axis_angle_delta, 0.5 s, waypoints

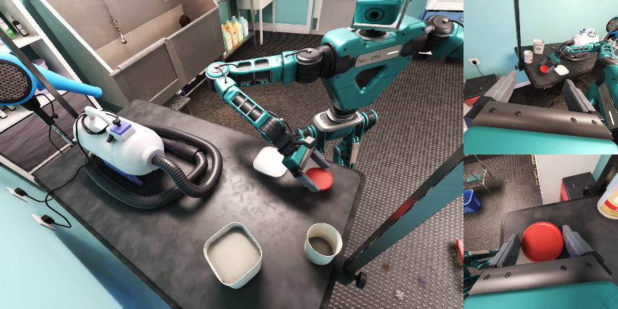R 364 -307 55, 54 53 -66, 70 -71 0, 86. L 317 97 345, 24 -91 -33, -97 -24 -4, 94. Camera 688 -570 637, -65 3 -76, 21 97 -15

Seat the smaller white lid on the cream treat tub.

right position: 11.0 -10.8 11.2; rotation: 0.00 -0.01 -1.00 29.5; gripper: 7.8
left position: 0.0 0.0 0.0
